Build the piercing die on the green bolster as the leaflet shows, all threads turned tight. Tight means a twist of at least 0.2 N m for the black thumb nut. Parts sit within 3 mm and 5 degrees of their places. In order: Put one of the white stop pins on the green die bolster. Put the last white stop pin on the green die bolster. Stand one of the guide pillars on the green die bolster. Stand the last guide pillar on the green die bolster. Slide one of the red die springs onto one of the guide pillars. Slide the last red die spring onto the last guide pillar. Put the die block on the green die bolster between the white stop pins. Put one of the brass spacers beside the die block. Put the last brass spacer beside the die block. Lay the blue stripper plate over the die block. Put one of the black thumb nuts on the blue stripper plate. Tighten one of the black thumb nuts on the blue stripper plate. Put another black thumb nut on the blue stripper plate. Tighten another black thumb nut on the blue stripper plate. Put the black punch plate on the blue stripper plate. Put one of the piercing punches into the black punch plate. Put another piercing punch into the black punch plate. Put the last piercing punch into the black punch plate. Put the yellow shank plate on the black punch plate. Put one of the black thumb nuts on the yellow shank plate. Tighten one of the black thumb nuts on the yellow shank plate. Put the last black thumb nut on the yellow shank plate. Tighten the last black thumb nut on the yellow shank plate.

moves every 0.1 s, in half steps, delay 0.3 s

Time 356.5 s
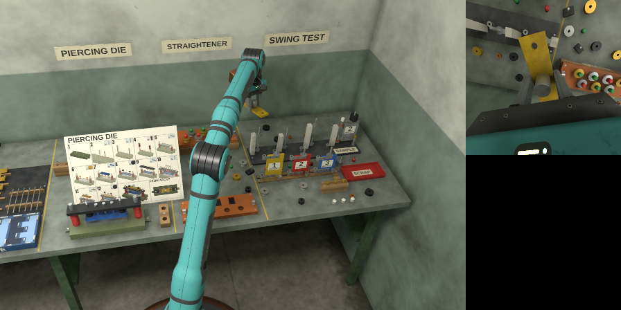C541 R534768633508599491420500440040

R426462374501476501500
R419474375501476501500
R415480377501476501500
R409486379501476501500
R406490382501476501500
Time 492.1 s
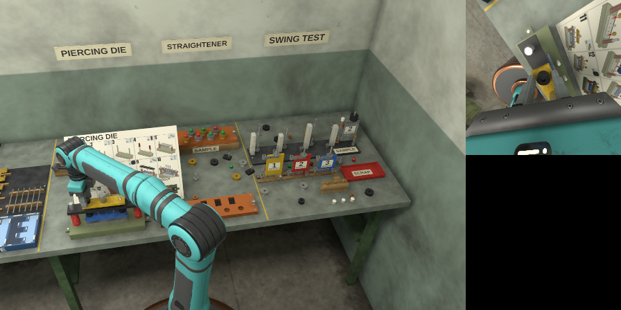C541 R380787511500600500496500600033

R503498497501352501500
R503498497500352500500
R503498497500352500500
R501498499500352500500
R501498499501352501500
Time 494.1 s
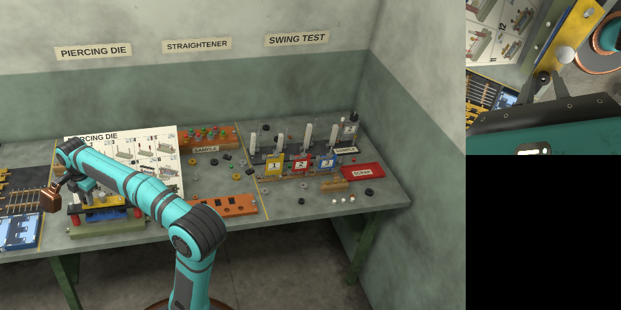C541 R380787511499600501588501452033

R501498499500530500478
R501498499500596500500
R501498499500626500500
R501498499500636500500
R501498499500640500500
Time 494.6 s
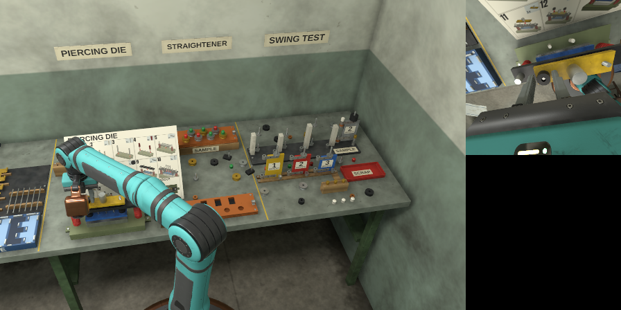C541 R380787511499600500599501514026

R501498499499640501500
R501498499499640501500
R501498499499640501500
R501498499500640500500
R503498497500640500500
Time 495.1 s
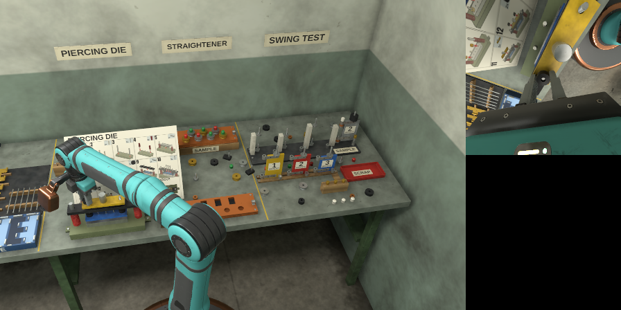C541 R380787511500600500571500429025

R503498497500640500500
R503498497500640500500
R503498497500640500500
R503498497500640500500
R503498497500640500500
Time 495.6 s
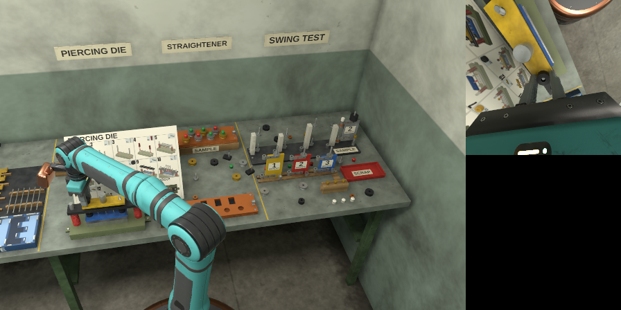C541 R380787511500600500480500402025

R503498497500640500500
R503498497500640500500
R501498499500640500500
R501498499500640500500
R501498499500640500500
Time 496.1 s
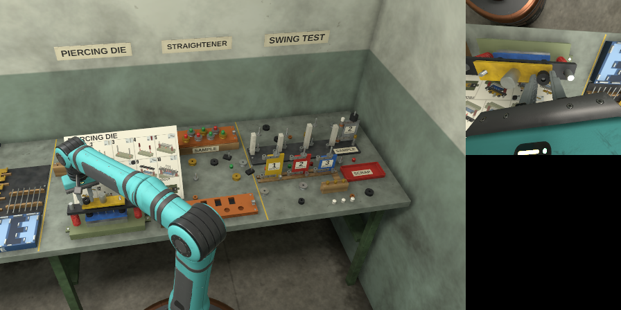C541 R380787511500600500407500463025

R500498497500640500500
R500498497500640500500
R500498497500640500500
R501498499500640500500
R501498499500638500500
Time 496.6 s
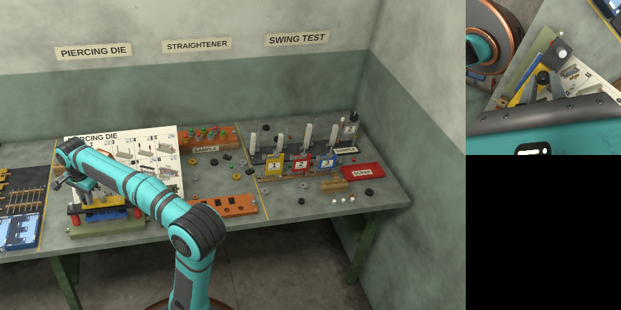C541 R380787511500600500418500557025

R501498499500638500500
R501498499500632500500
R501498499500596500500
R501498499500554500500
hold
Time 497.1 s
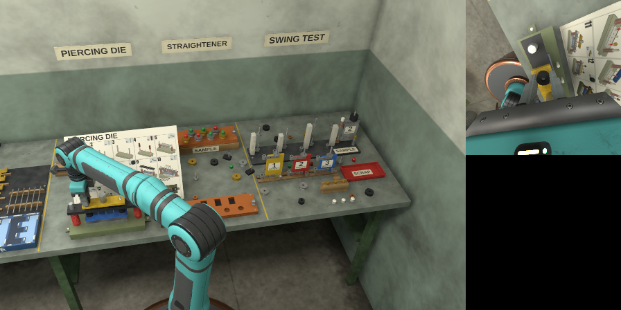C541 R380787511500600500502500600025

hold
hold
hold
R501498499501454501510
R501498499501408501509
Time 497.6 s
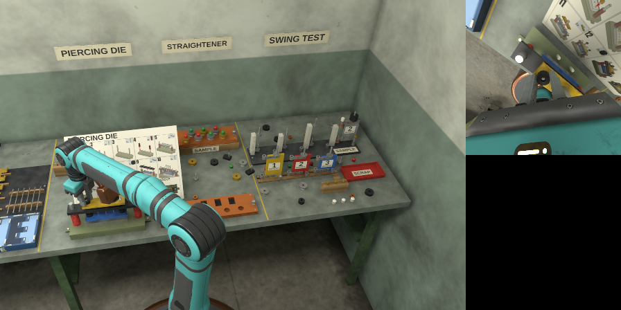C541 R380787511500600500543500590025

R501498499500372500500
R500498497500358500500
R500498497501354499500
R500498497503352500500
R503498497501352501500
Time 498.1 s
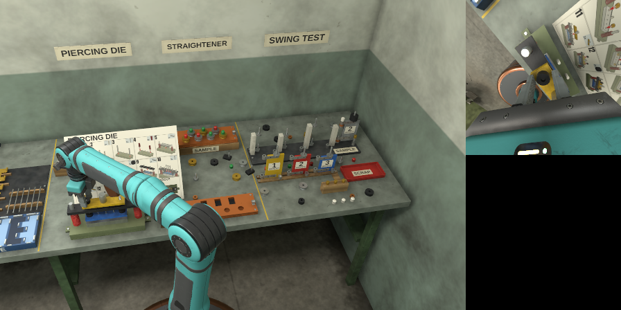C541 R380787511500600500506500600034

R503498497500352500500
R501498499500352500500
R501498499501352499500
R501498499501352501500
R501498499501352501500
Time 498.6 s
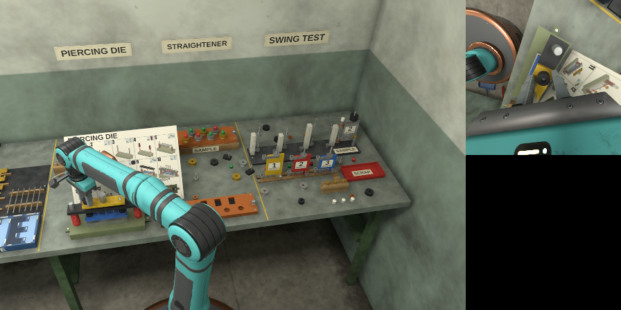C541 R380787511500600500417500556034

R501498499501352501500
R501498499500352500500
R501498499500352500500
R501498499500352500500
R501498499500352500500
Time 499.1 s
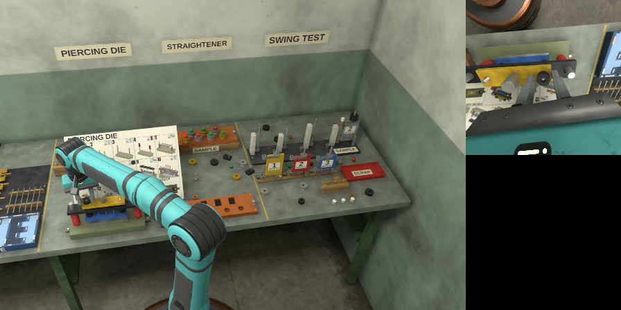C541 R380787511500600500410500456034

R503496497500352500500
R501498499500352500500
R501498499500352500500
R501498499500352500500
R501498499500352500500
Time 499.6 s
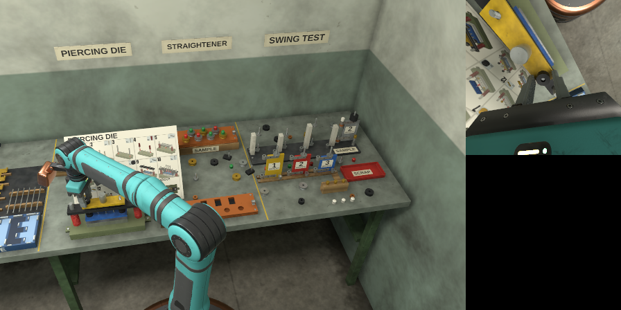C541 R380787511500600501493501400034

R501498499500352500500
R501498499500352500500
R501498499499352499500
R501498499500368497500
R501498499501444499500
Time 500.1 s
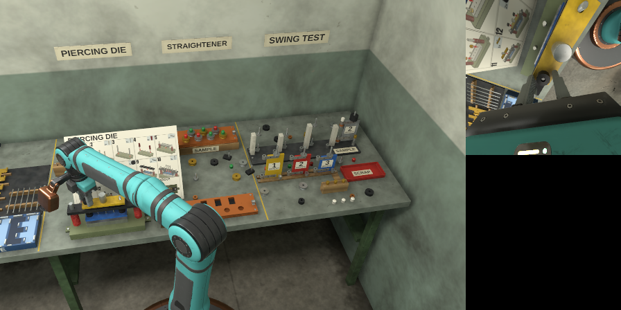C541 R380787511499600501583501444034

R501498499500534500477
R503498497500604500500
R501498499500634500500
R501498499500644500500
R501498499500648500500
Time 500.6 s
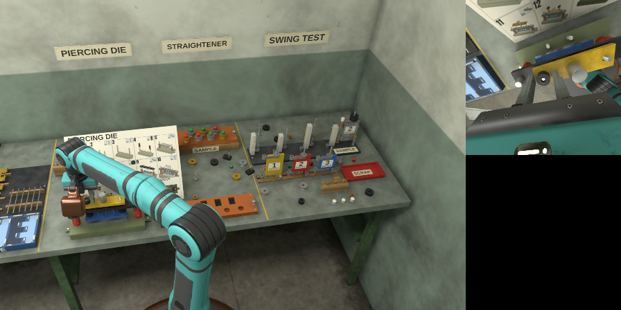C541 R380787511500600500600500504033

R501498499499648501500
R501498499501648501500
R501498499501648501500
R501498499501648501500
R501498499501648501500
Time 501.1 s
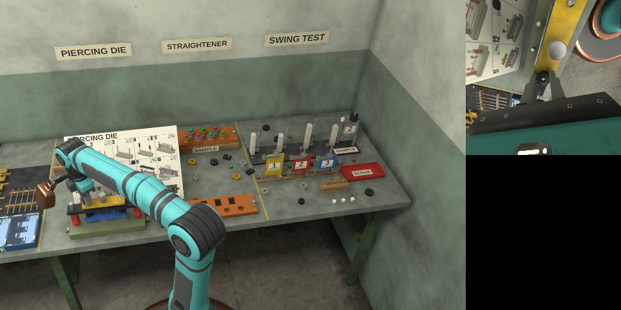C541 R380787511500600500558500419023

R501498499501648501500
R501498499501648501500
R501498499501648501500
R501498499501648501500
R501498499501648501500
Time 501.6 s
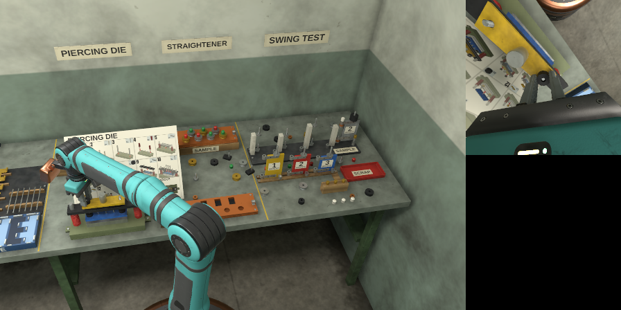C541 R380787511500600500459500409023

R501498499500648500500
R501498499500648500500
R501498499500648500500
R501498499500648500500
R501498499500648500500
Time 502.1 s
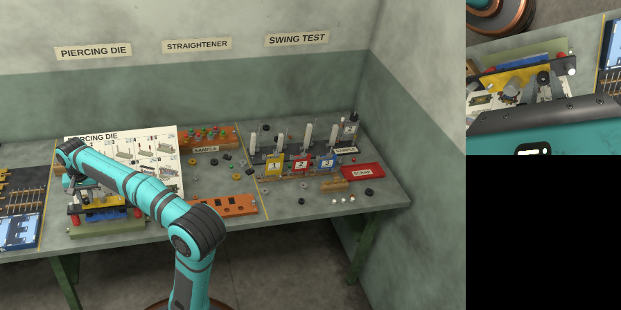C541 R380787511500600500401500490023

R501498499500648500500
R501498499500648500500
R501498499500648500500
R501498499501648501500
R501498499501642501500
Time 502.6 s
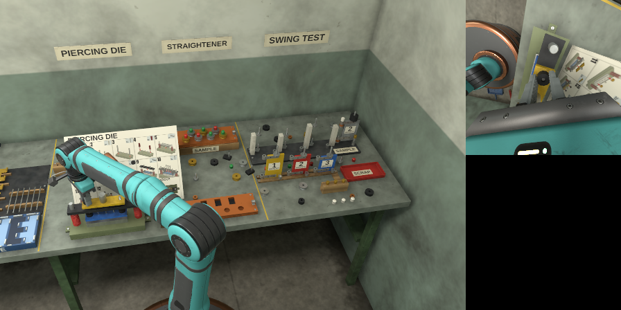C541 R380787511500600500441500581023

R501498499500602500500
R501498499500558500500
hold
hold
hold
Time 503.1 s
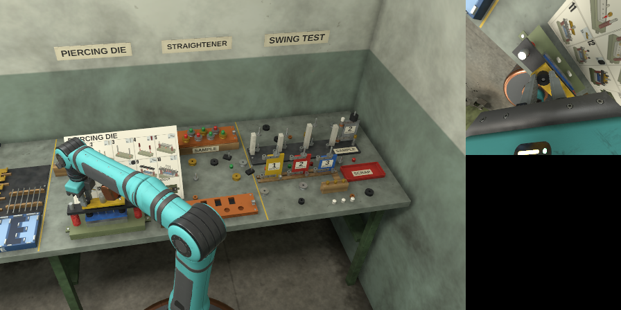C541 R380787511500600500534500594023

hold
R501498499500454500511
R501498499500406500500
R501498499500370500500
R500498497500358500500
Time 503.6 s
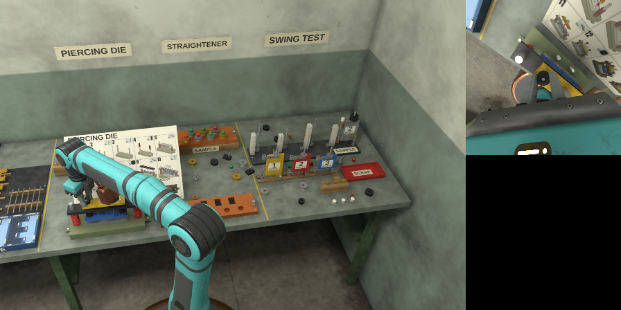C541 R380787511500600500544500590023

R500498497500354500500
R500498497501352501500
R503498497501352501500
R503496497501352501500
R503496497503352500500
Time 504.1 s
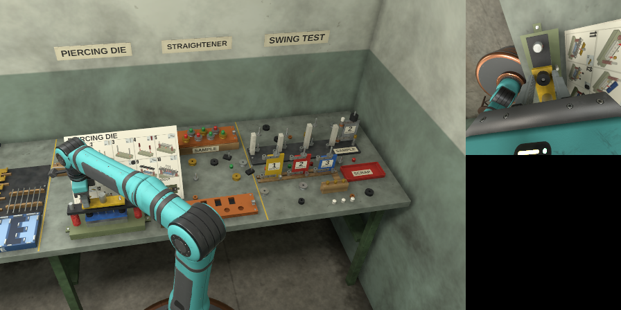C541 R380787511500600500466500594034

R501498499503352500500
R501498499500352500500
R501498499500352500500
R501498499500352500500
R501498499501352501500
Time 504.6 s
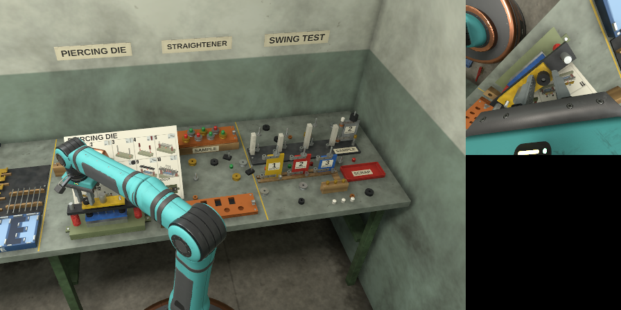C541 R380787511500600500401500517034

R501498499500352500500
R501498499500352500500
R501498499500352500500
R501498499500352500500
R501498499500352500500
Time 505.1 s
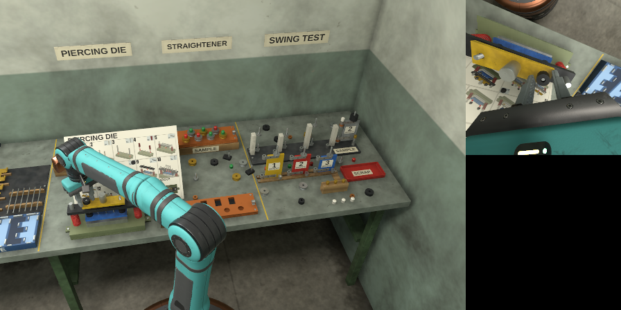C541 R380787511500600500436500423034

R501498499500352500500
R501498499500352500500
R501498499500352500500
R501498499500352500500
R501498499499352499500
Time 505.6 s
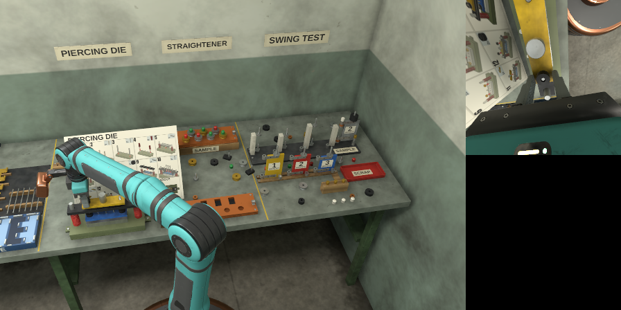C541 R380787511500600501534501406034

R501498499499352499500
R501498499501368499500
R501498499500446500500
R503496497500534500477
R501498499500604500500
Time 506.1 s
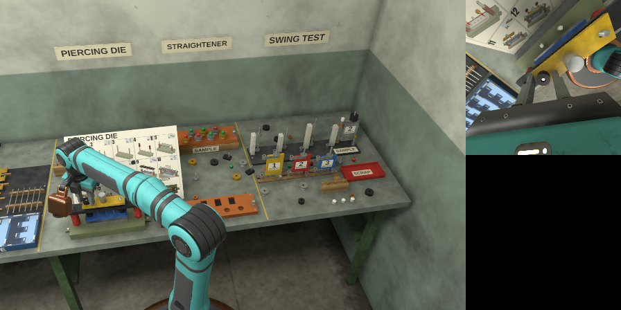C541 R380787511500600500598500482034

R501498499500634500500
R501498499500644500500
R501498499500648500500
R501498499500648500500
R501498499500648500500
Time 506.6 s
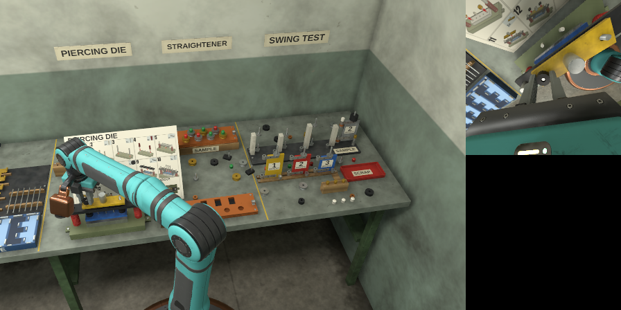C541 R380787511500600500595500468025

R501498499500648500500
R501498499501648501500
R501498499501648501500
R501498499501648501500
R501498499501648501500
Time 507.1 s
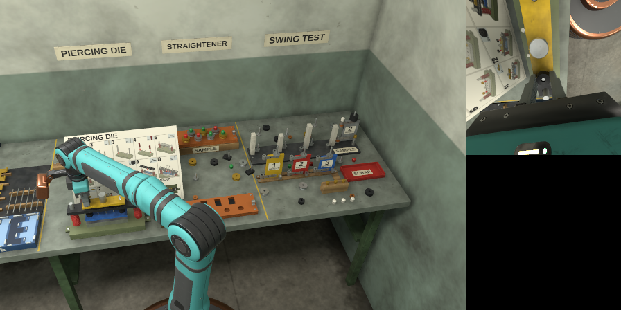C541 R380787511500600500520500402025

R501498499501648501500
R501498499500648500500
R501498499500648500500
R501498499500648500500
R501498499500648500500
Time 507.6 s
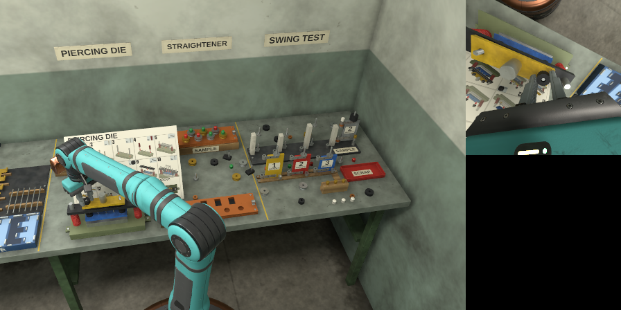C541 R380787511500600500426500433025

R501498499500648500500
R501498499500648500500
R501498499500648500500
R501498499500648500500
R501498499500648500500
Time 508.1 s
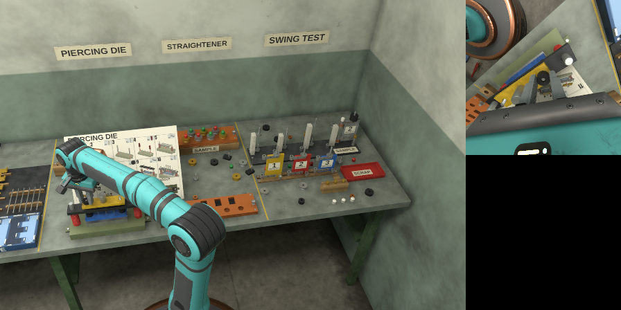C541 R380788511500600500405500531025

R501498499500648500500
R501498499501648501500
R501498499501642501500
R501498499500602500500
R501498499500558500500
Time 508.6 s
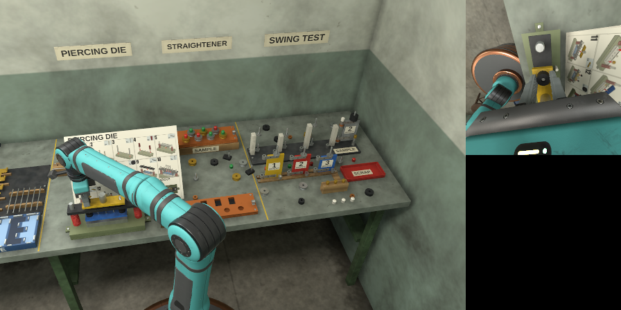C541 R380788511500600500479500598025

hold
hold
hold
hold
R501498499500456500510
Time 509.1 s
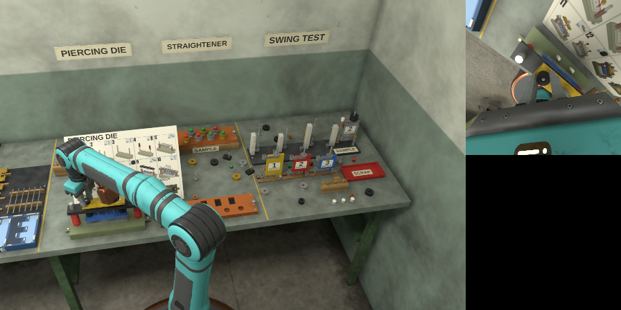C541 R380788511500600500543500590025

R501498499500414500509
R501498499500380500500
R500498497500368500500
R500498497500364500500
R500498497500364500500
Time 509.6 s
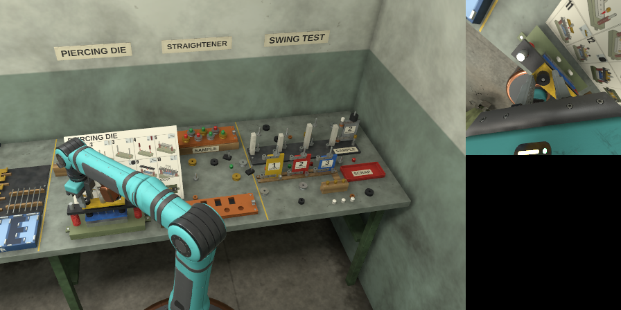C541 R380788511500600500526500597034

R503498497501362501500
R503498497501362501500
R503496497501362501500
R501498499503364500500
R501498499503364500500
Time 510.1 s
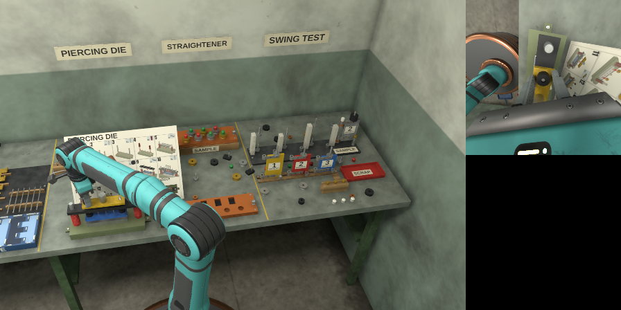C541 R380788511500600500437500578034

R501498499500364500500
R501498499500362500500
R501498499500362500500
R501498499501362501500
R501496499500364500500
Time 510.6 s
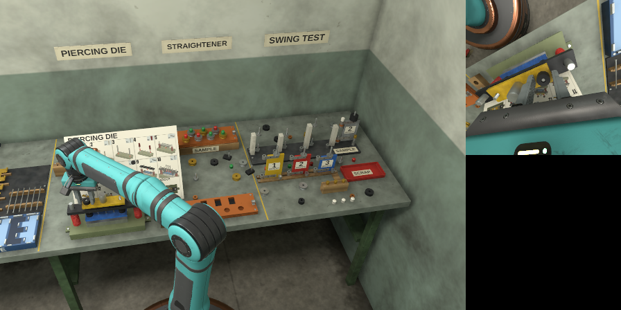C541 R380788511500600500400500492034

R501498499500364500500
R501498499500364500500
R501498499500362500500
R501498499500362500500
R501498499500362500500
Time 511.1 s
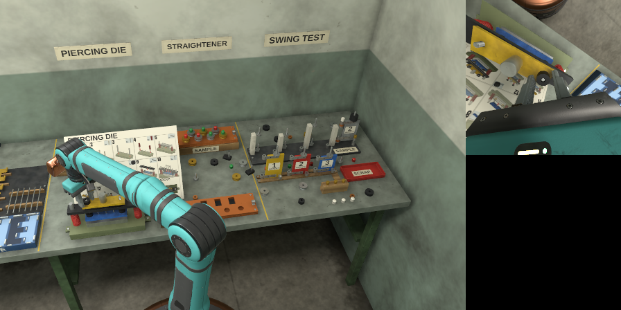C541 R380788511500600500450500413034

R501498499500364500500
R501498499500364500500
R501498499500378500500
R501498499500450500500
R501498499500534500477
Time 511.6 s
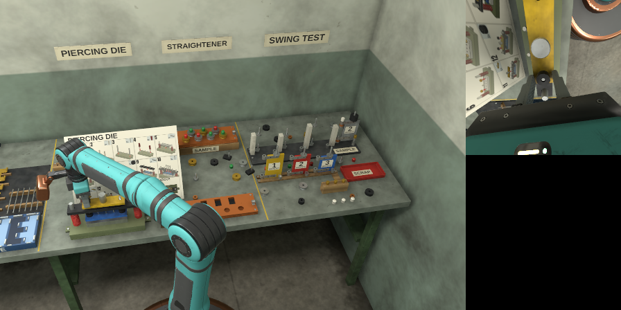C541 R380788511500600501543501410034

R501498499500598500500
R501498499499628501500
R501498499499638501500
R501498499499640501500
R501498499500642500500
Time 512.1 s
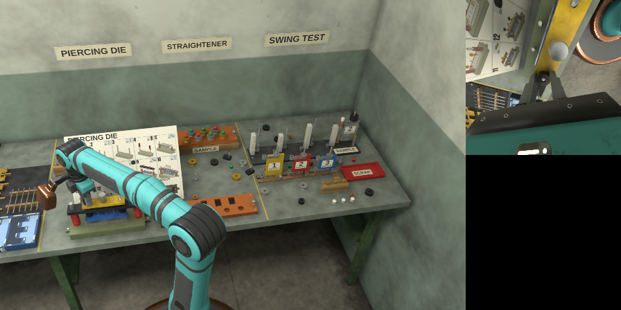C541 R380788511500600501563501422024

R501498499500642500500
R503498497500642500500
R503498497500640500500
R502498496501640501500
R501498499500640500500
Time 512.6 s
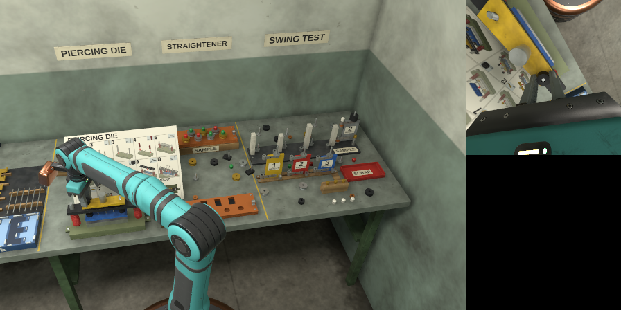C541 R380788511500600500470500405023

R501498499500642500500
R501498499500642500500
R501498499501642501500
R501498499501640501500
R501498499500640500500
